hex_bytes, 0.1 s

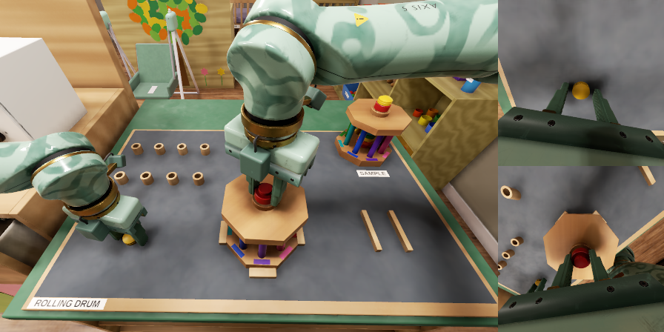R 26 282 211, 0 100 0, 83 0 -55, 31. L -242 417 201, 0 100 1, 98 0 -22, 46. Base. Head 0 46. Camera 441, 0 72 69, 100 0 0

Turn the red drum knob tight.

7FA7F780080180080D881800800800800800800F2D800800800800800
